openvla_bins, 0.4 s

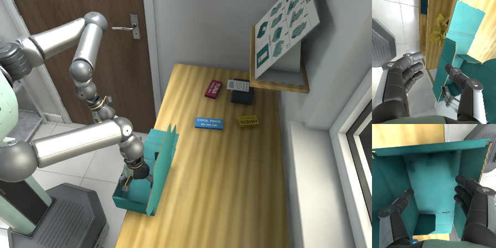R -177 230 1027, -2 66 76, -97 -18 14, 87, tips 0 -52 145, 23 51 147, 0 52 147, -23 52 147. L -293 36 1136, 35 70 62, 92 -14 -36, 46, tips 0 32 145, 23 -30 146, 0 -31 146, -23 -31 147. Base. Camera 1810, 1 -65 -76

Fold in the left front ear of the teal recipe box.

127 154 158 128 128 128 178 128 128 128 128 128 128 128 128 128 128 128 128 127 128 128 128 128 127 93 128 128 128 128 128 128 128 128 128 128 128 128 128 128 128
